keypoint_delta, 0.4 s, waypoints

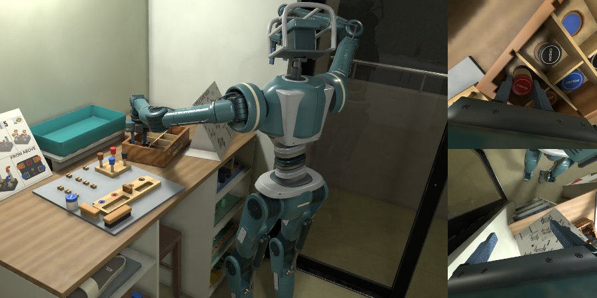R 277 397 1811, -1 100 0, -61 -1 -79, 110. L -335 801 1670, -1 100 0, 97 1 24, 39. Base. Camera 869, 3 43 90, 100 -7 0

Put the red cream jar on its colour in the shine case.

R500500500 L500517500491500498510500502 B500500500
